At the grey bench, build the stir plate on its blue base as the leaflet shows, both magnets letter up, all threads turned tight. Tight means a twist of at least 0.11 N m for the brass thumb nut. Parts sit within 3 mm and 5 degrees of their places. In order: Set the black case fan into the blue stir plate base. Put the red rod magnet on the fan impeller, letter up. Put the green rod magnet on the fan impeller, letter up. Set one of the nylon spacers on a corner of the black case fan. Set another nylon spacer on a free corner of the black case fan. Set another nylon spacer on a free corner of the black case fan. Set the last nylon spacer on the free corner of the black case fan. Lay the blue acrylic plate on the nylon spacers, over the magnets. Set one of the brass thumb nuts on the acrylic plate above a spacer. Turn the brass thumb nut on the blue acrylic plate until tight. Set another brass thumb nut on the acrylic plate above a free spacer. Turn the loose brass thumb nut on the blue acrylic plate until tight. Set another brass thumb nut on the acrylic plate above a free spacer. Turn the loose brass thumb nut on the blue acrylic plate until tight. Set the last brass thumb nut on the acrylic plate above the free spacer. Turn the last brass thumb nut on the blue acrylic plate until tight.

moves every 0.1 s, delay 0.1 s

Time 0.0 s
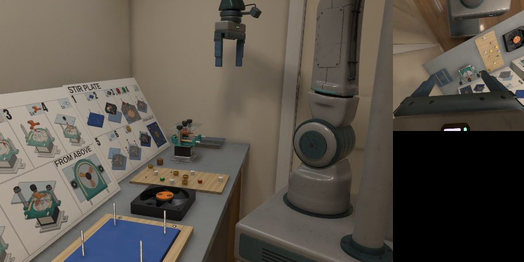C514 R530507509500600500438500421110e580452437

hold
B498500503
B493500513
B487500526
B480499541
R500500499 B474499553
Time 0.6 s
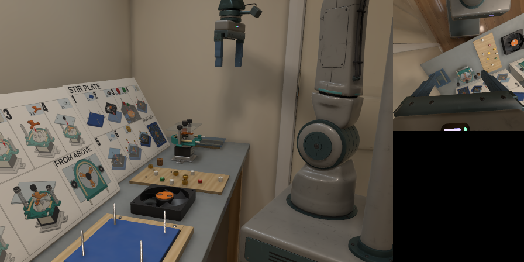C514 R529507504500600500442500419110e582452435

R500500499 B468498563
B463498570
R500499499 B460497576
B459497580
B458497582
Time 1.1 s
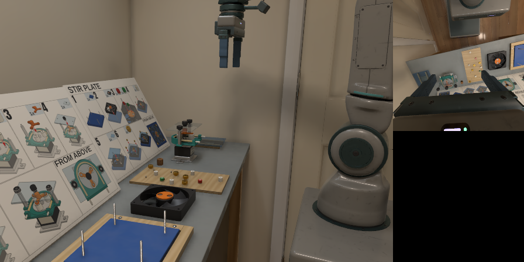C514 R527507477500600500463500407110e594452424

B458497581
B459497578
B462497574
B466497565
B471498555
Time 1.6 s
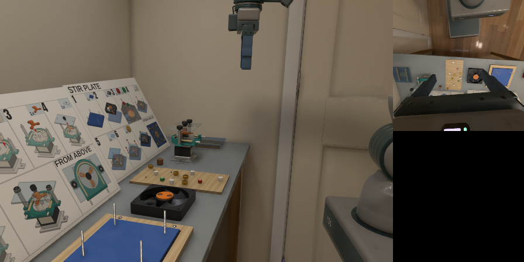C514 R533507447500600500490500401110e613452414

B477498543
R499501501 B483499531
R499501501 B489499520
hold
R500500502
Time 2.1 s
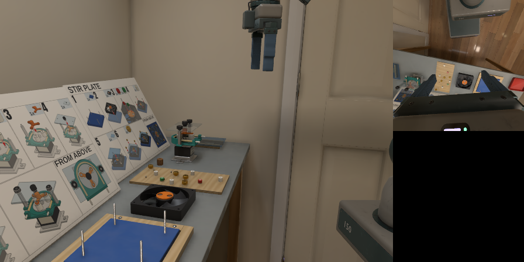C514 R539507434500600500502500400110e624452411

hold
hold
hold
hold
R495496499500500500497 B500500500
R489494498500500500489
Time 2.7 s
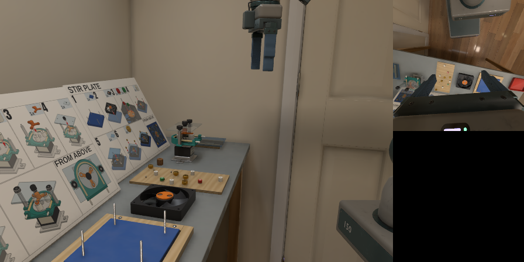C514 R539507435500600500502500400110e624452411

R475499496500501500500
R463508494500503500490
R456519492500504500500
R456529492500505500490
R462539493500506500500
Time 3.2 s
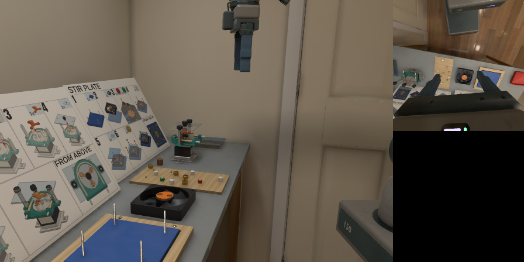C514 R525509433500600500499500400089e611453413

R467545494500507500490
R473549495500507500500
R474550495500507501490
R474551495500507501500
R472549495500507501497
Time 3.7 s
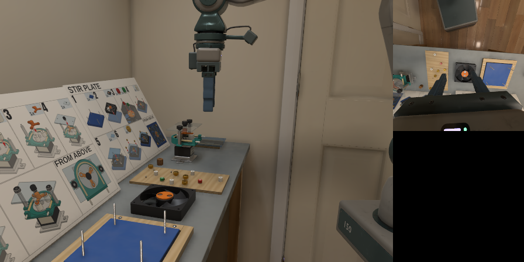C514 R509532431500600500487500401059e593458413

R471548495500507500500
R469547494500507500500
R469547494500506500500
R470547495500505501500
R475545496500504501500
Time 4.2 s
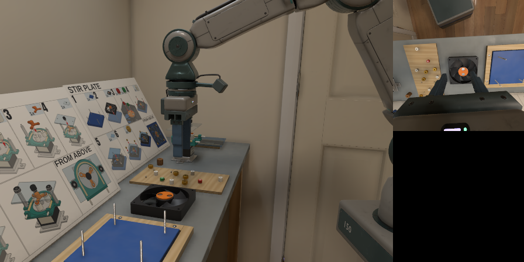C514 R494556428501600500475500403056e574467414

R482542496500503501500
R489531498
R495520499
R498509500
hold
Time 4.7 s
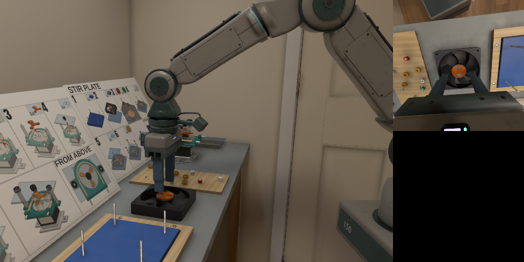C514 R485575427500600500471500404056e562476413

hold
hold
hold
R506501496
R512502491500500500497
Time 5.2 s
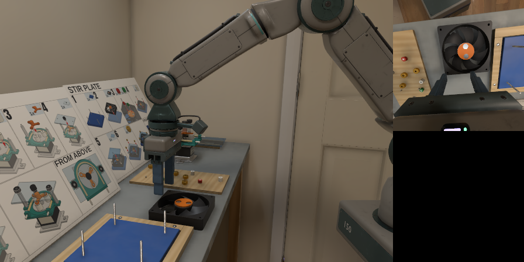C514 R485576427500600500471500404056e562476414

R521503484
R526504480
R524504482
R517503487
R508502494
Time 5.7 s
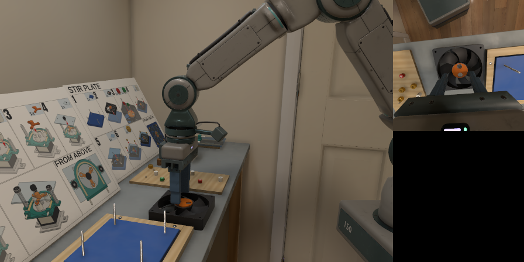C514 R495577418499600500471500404053e568471410

hold
hold
hold
R500503500
R500506500
R500508500
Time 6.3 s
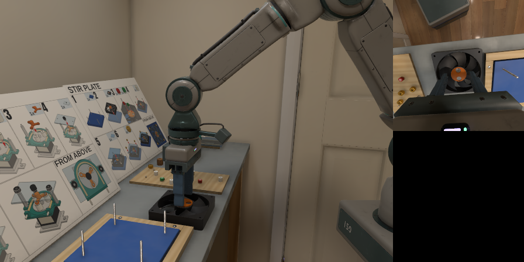C514 R496578417500600500471500404053e569470409

R500507500
R500505500
hold
R500500500
hold
R500500500500500499460
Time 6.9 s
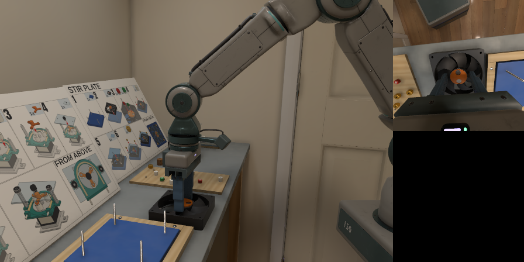C514 R496581417500600500471500404053e568471409

R500500500500500499460
R500500500500500500460
hold
R500499500
R500493500
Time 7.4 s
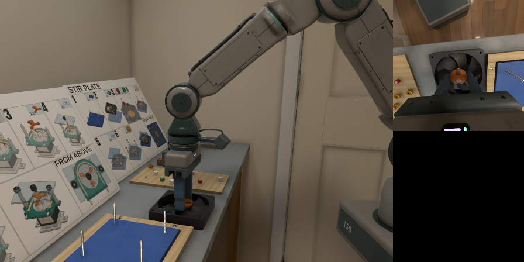C514 R496581417500600500471500404040e567471409

R500486500500501500500
R501476497500505500500
R501471494500511500500
R500470491500516500500
R499474489500519500500
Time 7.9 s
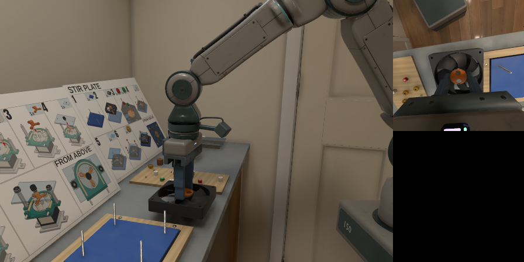C514 R497573416500600500464500407040e571468408

R498479488500520500500
R497481487500521500500
R495483487500521500500
R493484487500521500500
R492486487500521500500
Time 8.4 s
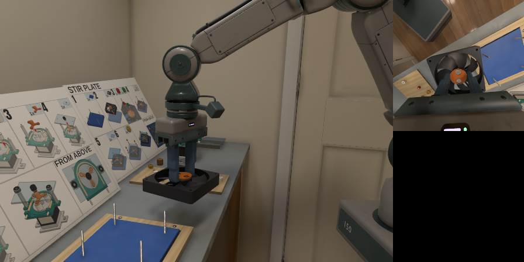C514 R495562410500600500434500425040e575466404

R491487488500521500500
R490489488500520500500
R490490487500520500500
R489492486500521500500
R488493486500521500500
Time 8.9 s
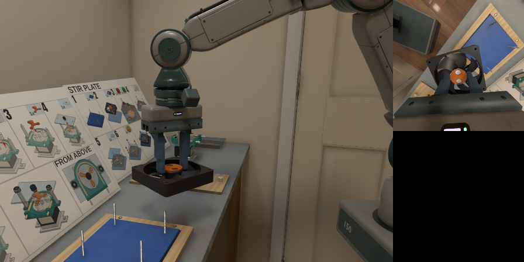C514 R490556404500600500411500454040e573468400

R486496486500521500500
R486498486500521500500
R486501485500520500500
R486502484500520500500
R485505483500521501500
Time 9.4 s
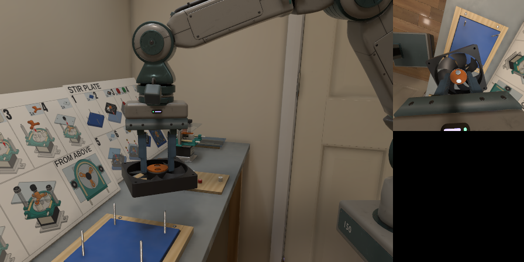C514 R483554396500600500401500489040e568472395

R485507483500521501500
R484510483500519500500
R485512483500517500500
R488513486500511500500
R492511490
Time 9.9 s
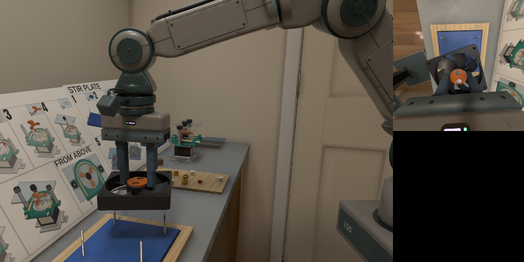C514 R475558388500600500403500524040e561480389

R496507496
hold
hold
hold
R499500498500502500500
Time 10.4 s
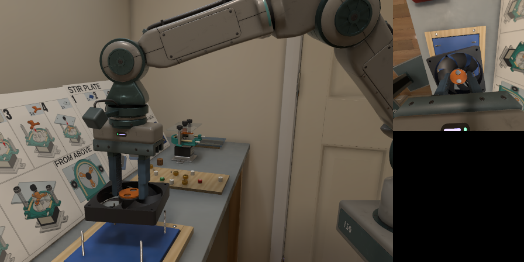C514 R473561385500600500404500528040e559482387

R499500495500504500500
R499501492500506500500
R499502491500507500500
R499502491500507500500
R498503492500507500500
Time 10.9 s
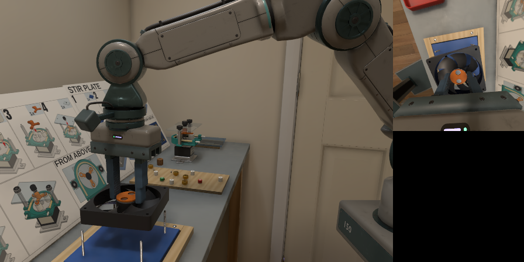C514 R473562382500600500407500536040e558483386

R499504495500505500500
R499505497
R500503498500501500500
hold
hold
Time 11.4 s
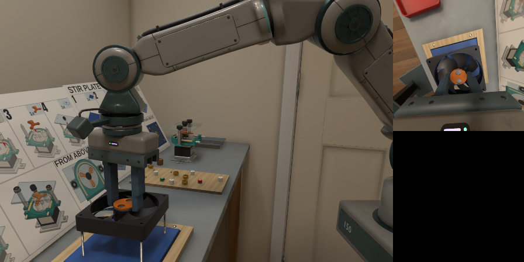C514 R472564380500600500409500542040e557485384

R500499501
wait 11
R500499501500501500500
hold
hold
R500500500
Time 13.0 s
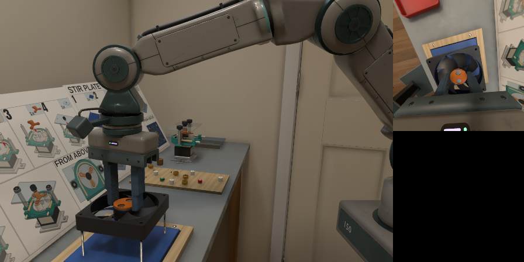C514 R472564380500600500410500543040e557485384

hold
hold
hold
hold
R500500500500501500500
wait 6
R501500500500501500500
hold
R500501500
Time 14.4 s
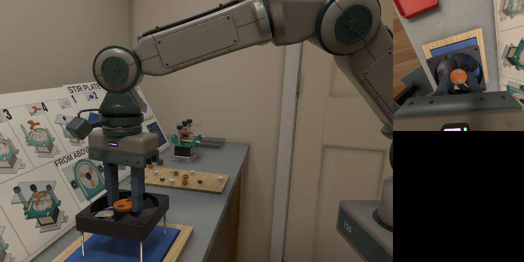C514 R472564380500600500410500544040e557485384

R500503500
R500506500
R501508500
R500512500
R500515500
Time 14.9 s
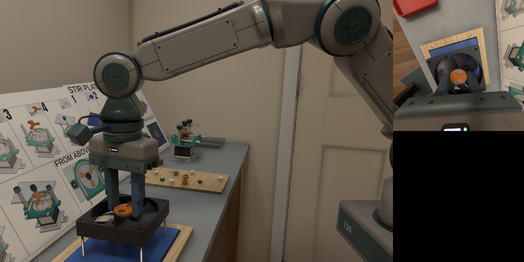C514 R472567380500600500410500544040e557485383

R500517500
R500516501
R500513501
R501510500
R501507500
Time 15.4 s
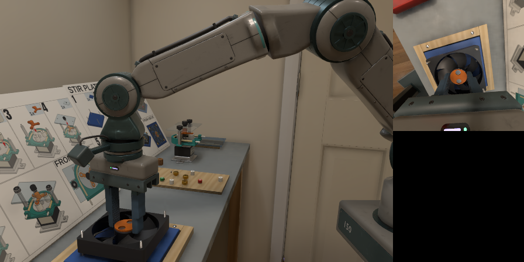C514 R472575380500600500410500544040e555488383

R500504500
hold
hold
hold
R500500500499498500500
R500500500499495500500
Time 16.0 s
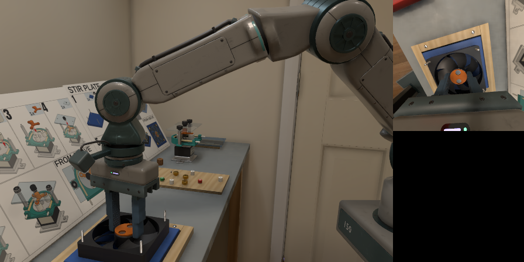C514 R472576380500600500410500544040e555488382

R500500500500491500500
R500500500500489499500
R500500500500490499500
R500500501500493500500
R501500500500496500500
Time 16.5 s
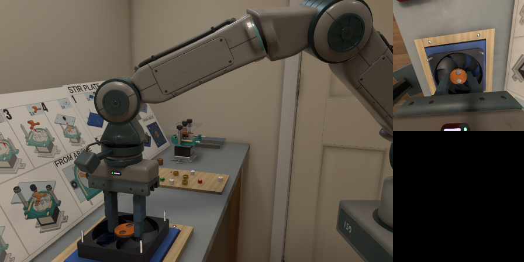C514 R472576380500600500405500530040e555488384

R501500500500499500512
R500500500
hold
hold
R500499500
R500495500
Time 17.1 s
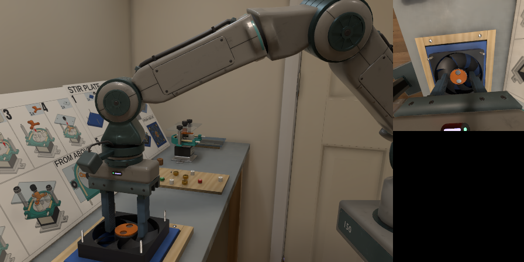C514 R472576380500600500404500528052e555488384

R501490501
R504484506500498500500
R507480514500496500500
R512479525500491500500
R517481534500486500500
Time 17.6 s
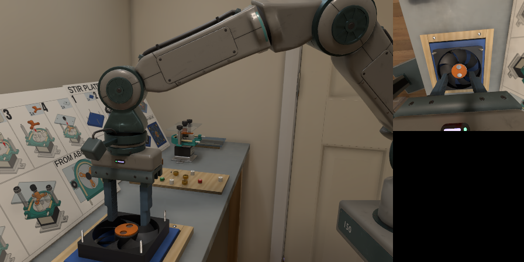C514 R473571382500600500403500525052e557485385

R520484538500482500500
R520484537500482500500
R518484534500484500500
R516484530500487500500
R512488523500492499500
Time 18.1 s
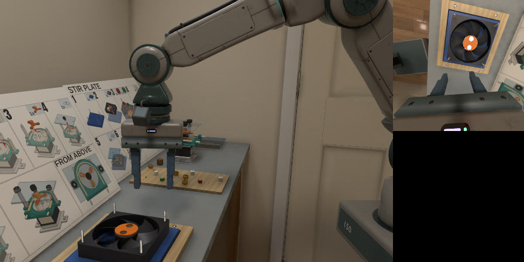C514 R483562400500600500400500498052e566474395

R508493515
R503497507
R501499502500500500500
hold
hold
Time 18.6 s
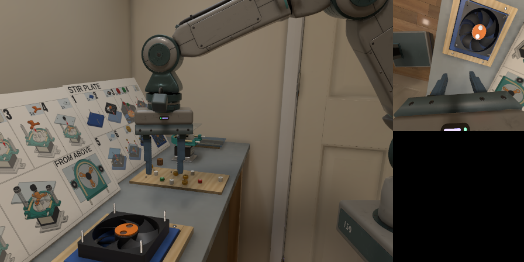C514 R487558407500600500400500490052e569471399

hold
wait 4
B500500504
B500500515
B499500527
R500500498 B499500529
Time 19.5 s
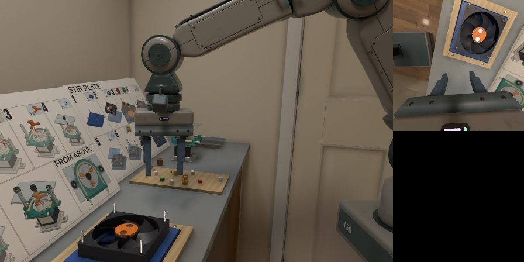C514 R487559404500600499401500488052e569471398

hold
R500500501
hold
hold
hold
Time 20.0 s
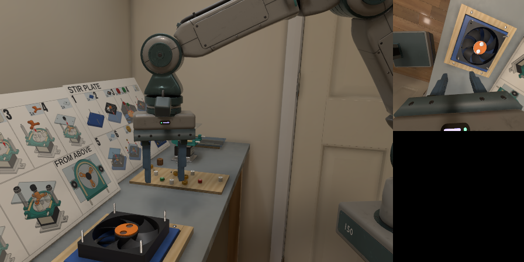C514 R488559397500600500401500484052e570471394

hold
hold
hold
R501496504
R503492511500501500494
R507489524500503500500
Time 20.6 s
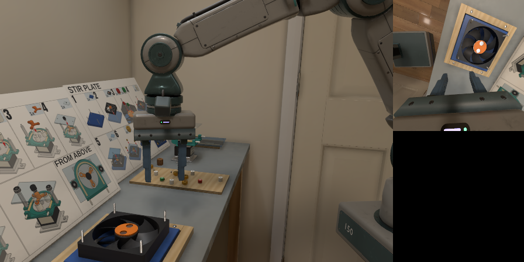C514 R488558398500600500401500484052e571470395

R511491536500506500495
R513496547500509500500
R515502552500512500495
R515509553500513500500
R515514552500514500494
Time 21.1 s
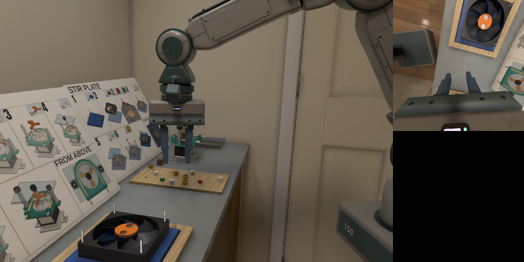C514 R494555416500600499400500497036e575467401

R515520551501514500500
R515522551501514500495
R515523550500513500500
R514522549500512500500
R512525543501510500500
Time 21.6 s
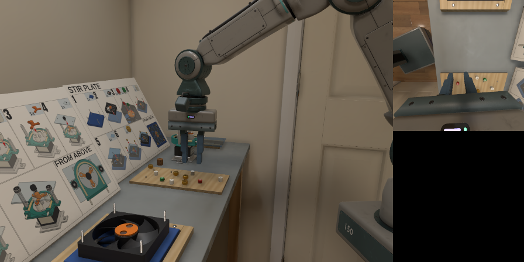C514 R502565442500600500402500521025e573467409

R510527534501507500500
R507523522
R503516512500502500497
R501508504500500500497
R500504501500500500500
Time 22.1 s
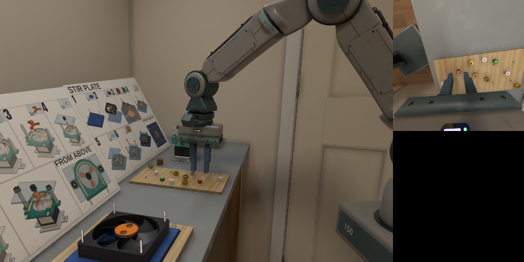C514 R507576457500600500405500531021e568471415

hold
hold
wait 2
R500502499
R501506499
R501510499
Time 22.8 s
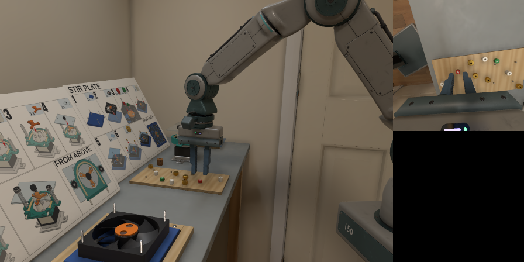C514 R507577458500600500405500531022e568471415

R500512500
R500510499
R500508499
hold
hold
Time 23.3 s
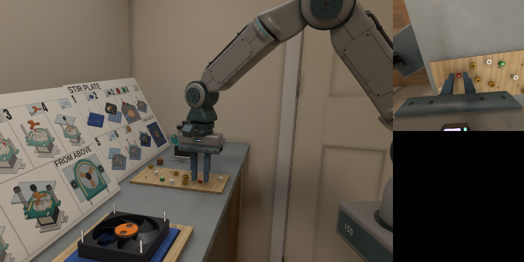C514 R507582457500600500405500531022e566473416

hold
R500500500500500500478
hold
hold
hold
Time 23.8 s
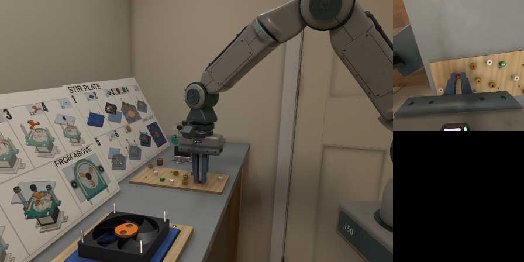C514 R507583457500600500405500531010e565473416

R500499500
R500494500
R499487498
R495481487501499500500
R490479474502497500500
R484481461504494499500
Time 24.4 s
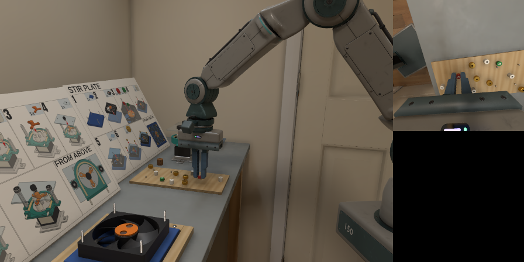C514 R506579455500600500405500531010e567472414

R481485454505491498500
R479488449506489498500
R479489448507488499500
R479488449508487500500
R479487450508486500500
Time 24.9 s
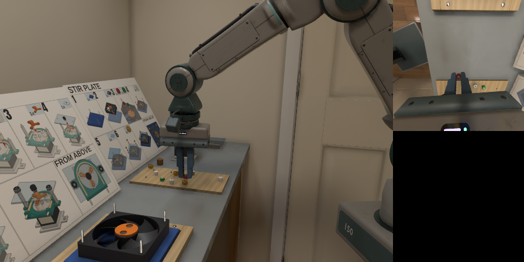C514 R496571432501600510401500516010e569471401

R479487450508486500500
R479488450508486500500
R478491449508486500500
R478496448508487501500
R477500448507488501500
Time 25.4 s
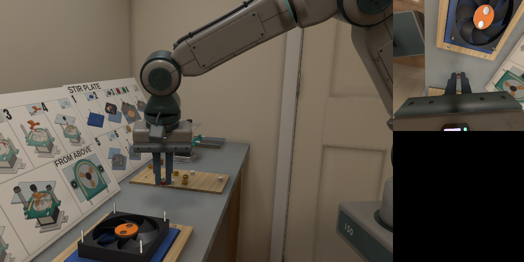C514 R485564407498597524400500491010e567475387

R478503448506489501500
R479507452505491501500
R482510458503493502500
R488511470
R493509482
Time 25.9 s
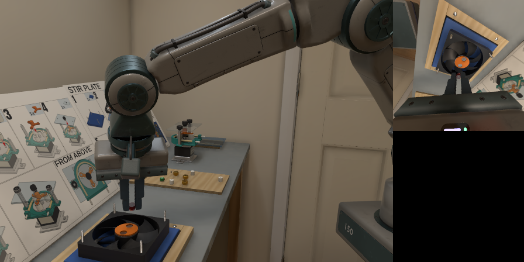C514 R473567382491594533404500474010e562485374

R497506493500500500500
hold
hold
hold
hold
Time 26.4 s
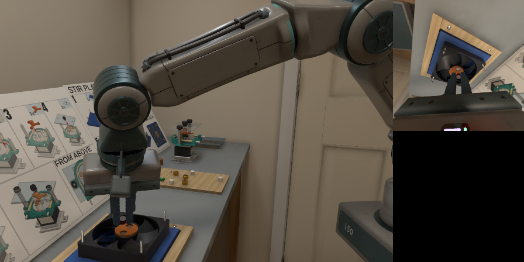C514 R471569377490594533404500473010e560488372

R500504500
R501507499
R501509499
R500508499
R500506500
R500503500
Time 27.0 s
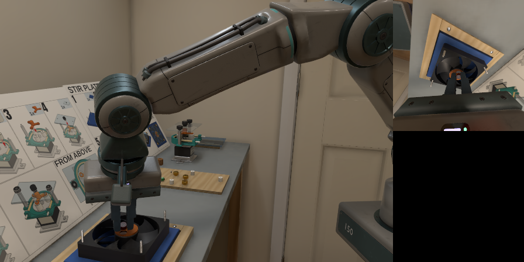C514 R471572377490594533404500473010e559489371

R501501499
hold
R500500498498500499500
R500500499495500498500
R500500500491500497500
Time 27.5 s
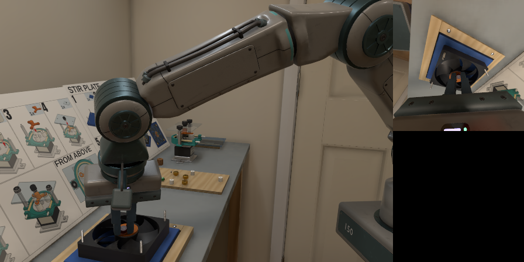C514 R472573376491594532404500473010e559490371

R500501501486500496500
R500501501484500495500
R500501501484500495500
R500501501486500496500
R500501501489500497500
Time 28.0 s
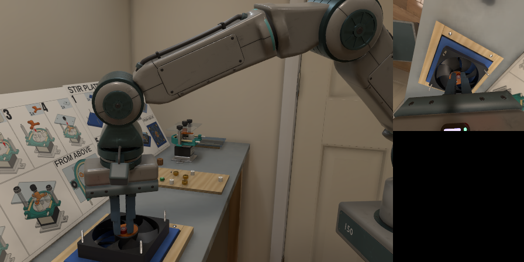C514 R472574377497599511404500473010e556488381

R500501501494500498500
hold
hold
R500501500500500500510
R500501500500500500509
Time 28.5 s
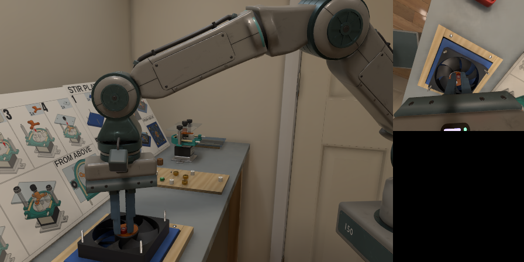C514 R472574377500600500404500473010e554487386

hold
hold
R500498500
R499494500
R500487502
R501481512500501500500
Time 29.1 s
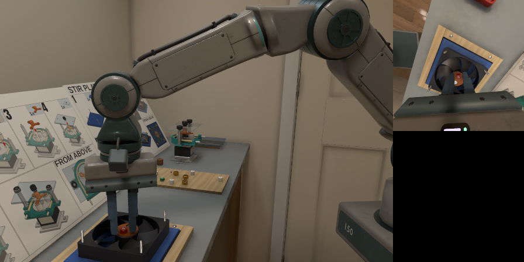C514 R471574377500600500404500473019e555487386

R502478523500503500500
R503482538500507500500
R504487548500510500500
R505492555500512500500
R505495557500514500503
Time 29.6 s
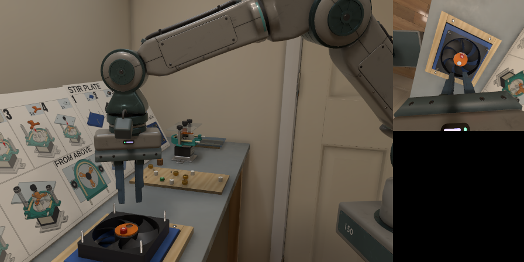C514 R473565391500600500402500481019e558482392

R505500556500515500500
R504502556500516500500
R504505556500516500500
R504507556500516500500
R505509555500516500500
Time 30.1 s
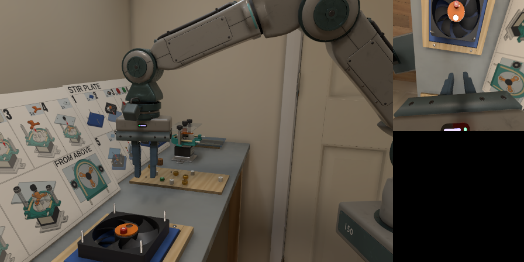C514 R476564419500600500400500507022e558480402

R505510555500515500500
R504513555500514500500
R504516553500513500500
R504519549501510500500
R504520543501507500500
